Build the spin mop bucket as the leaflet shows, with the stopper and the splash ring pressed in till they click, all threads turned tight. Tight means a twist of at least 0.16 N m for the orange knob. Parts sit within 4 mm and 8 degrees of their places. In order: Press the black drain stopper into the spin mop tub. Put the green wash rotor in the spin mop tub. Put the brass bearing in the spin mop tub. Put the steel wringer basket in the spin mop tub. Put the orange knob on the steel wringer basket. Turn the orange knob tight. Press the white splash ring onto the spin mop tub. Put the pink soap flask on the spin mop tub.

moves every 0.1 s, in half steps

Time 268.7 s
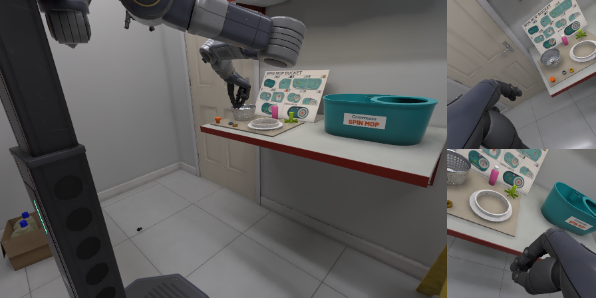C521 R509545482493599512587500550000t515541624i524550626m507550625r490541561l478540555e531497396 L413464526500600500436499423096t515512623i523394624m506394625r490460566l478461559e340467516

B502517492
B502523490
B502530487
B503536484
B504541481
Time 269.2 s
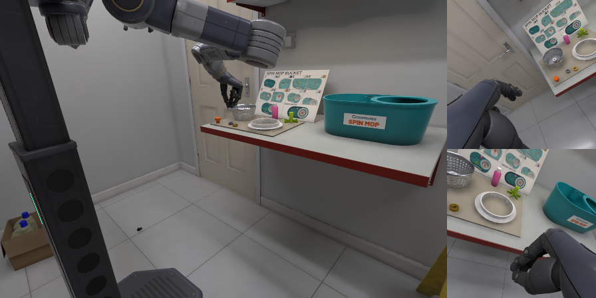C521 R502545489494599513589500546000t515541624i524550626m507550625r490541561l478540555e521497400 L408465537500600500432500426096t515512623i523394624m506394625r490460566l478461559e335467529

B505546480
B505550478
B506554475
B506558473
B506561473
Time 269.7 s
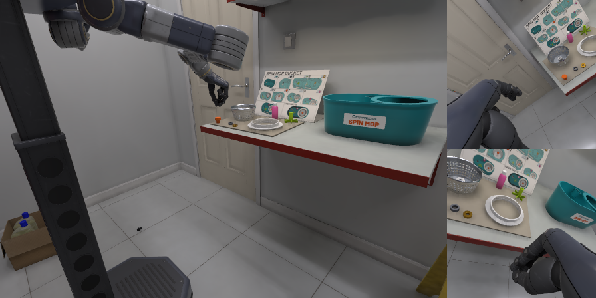C521 R489545501495599513593500537000t515541624i524550626m507550625r490541561l478540555e501497411 L400465558500600500426499433096t515512623i523394624m506394625r490460566l478461559e328467556

B506563472
B507565471
B507566470
B507566470
B507566471
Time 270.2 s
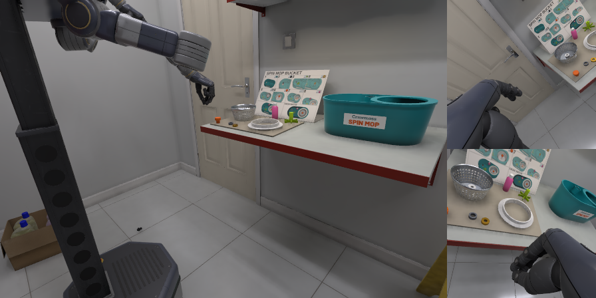C521 R475545518497599513596500527000t515541624i524550626m507550625r490541561l478540555e476497427 L393465584500600500419499442096t515512623i523394624m506394625r490460566l478461559e321467590

B507565471
B507563472
B506560473
B506557474
B505554475
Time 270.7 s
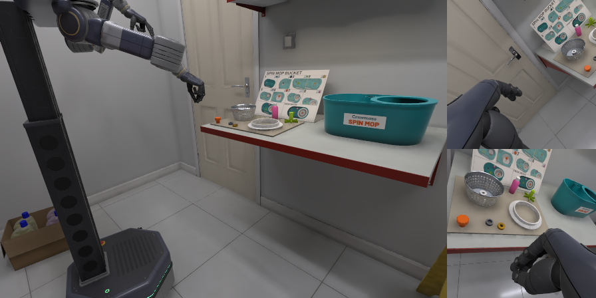C521 R463545535498599514599500517000t515541624i524550626m507550625r490541561l478540555e455497444 L389465610500600499413499450096t515512623i523394624m506394625r490460566l478461559e318467623

B505550477
B504545480
B504540482
B503535485
B503529487
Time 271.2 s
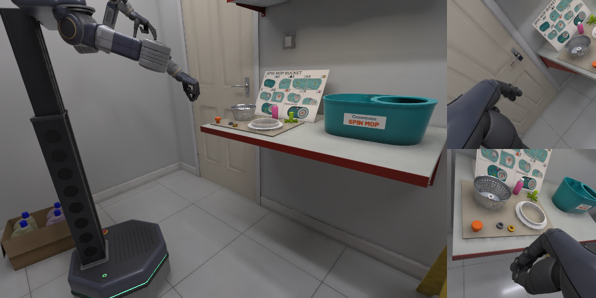C521 R457545548499599514600500510000t515541624i524550626m507550625r490541561l478540555e442497458 L387465627500600499410499457096t515512623i523394624m506394625r490460566l478461559e318466647

B502522490
B501516493
B501509496
hold
hold
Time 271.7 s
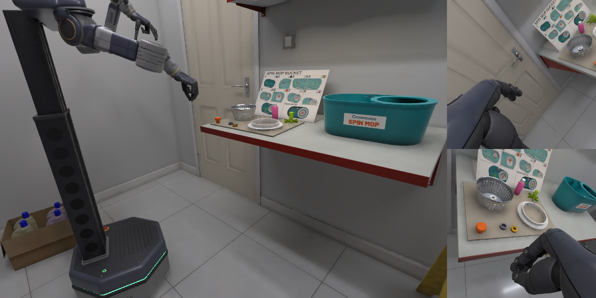C521 R455545551499599514600500508000t515541624i524550626m507550625r490541561l478540555e438497462 L387465631500600500409499458096t515512623i523394624m506394625r490460566l478461559e318466654

hold
hold
hold
hold
hold
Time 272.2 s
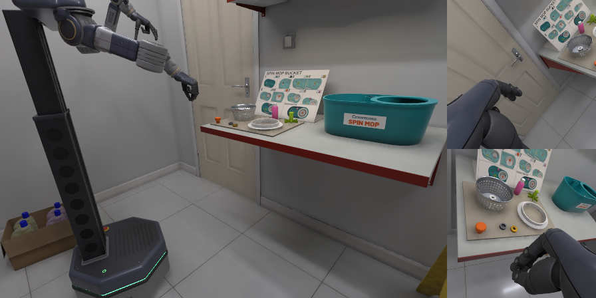C521 R455545551499599514600500508000t515541624i524550626m507550625r490541561l478540555e438497463 L388465631500600500409499458096t515512623i523394624m506394625r490460566l478461559e318467654

hold
hold
R499500496 L499500496
R498504498 L499504496
R498512500e500514502 L498512498e502512500
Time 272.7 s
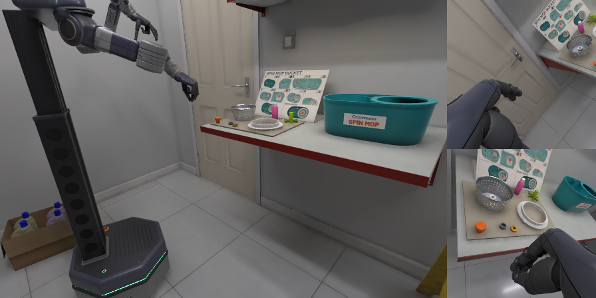C521 R455546550499599514600500508000t515541624i524550626m507550625r490541561l478540555e438497463 L388465631500600500409499458096t515512623i523394624m506394625r490460566l478461559e318467654

R498520500e502522502 L498518500e502520500
R498524498e502528500 L498524500e502526500
R498528498e500532500 L498528498e502530500
R498536498e500536500 L499536496e502536500
R498542498e500540500 L497542495e502544500
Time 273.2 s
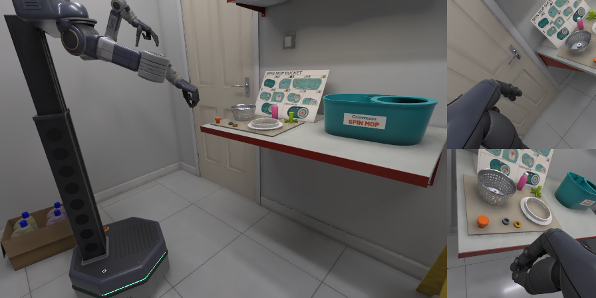C521 R455555550499599514600500508000t515541624i524550626m507550625r490541561l478540555e438505463 L388474631500600500409499458096t515512623i523394624m506394625r490460566l478461559e318475654

R498548498e498546500 L496548497e500548500
R498548498e498546500 L498546498e500546500
R498544498e500544500 L498542498e502544500
R500542498e500542500 L498542498e502544500
R500538498e500540502 L498540498e502540500
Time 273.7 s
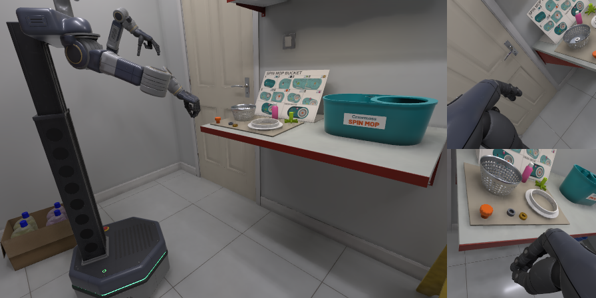C521 R456567550499599514600500508000t515541624i524550626m507550625r490541561l478540555e437517462 L388487631500600500409499458096t515512623i523394624m506394625r490460566l478461559e318488654

R498538498e500540502 L498538498e502540500
R498540498e500540502 L498538498e502540500
R498538500e500540502 L498538498e502538500
R498536500e502538502 L498536498e502536500
R498538498e502540500 L498538498e502540500
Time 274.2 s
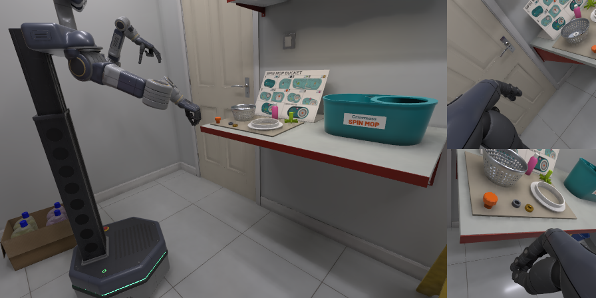C521 R455578551499599514600500508000t515541624i524550626m507550625r490541561l478540555e437528463 L388498631500600500409499458096t515512623i523394624m506394625r490460566l478461559e318498654

R498542498e500542500 L498542498e502542500
R498536498e500540500 L498536498e502538500
R498538498e500540500 L498538498e502538500
R498540498e500540500 L498538498e502540500
R498540498e500540502 L498538498e502540500
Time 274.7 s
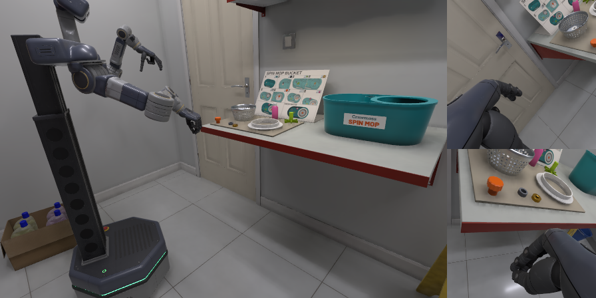C521 R455589550499599514600500508000t515541624i524550626m507550625r490541561l478540555e437539462 L388509631500600500409499458096t515512623i523394624m506394625r490460566l478461559e318509654

R500538500e502540502 L498538498e502540500
R500540500e500542502 L498542498e502542500
R498536498e500538500 L498538498e502538500
R498536498e500536500 L498536498e502536500
R498534498e502536500 L496532497e502534500
